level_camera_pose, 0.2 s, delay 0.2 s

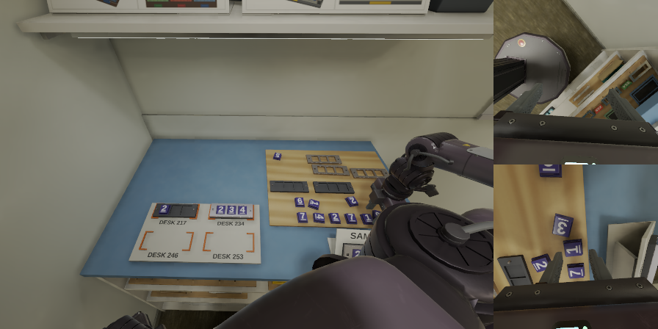R 418 584 335, 0 100 0, -5 0 -100, 44. L -209 612 5, -12 99 0, -62 -7 78, 110. Base. Head -34 46. Camera 642, 0 72 69, 100 0 0
R605646334500600500495500400044 L448653251488599500438493578110 B500500500 E500500

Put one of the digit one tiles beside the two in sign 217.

R604648335
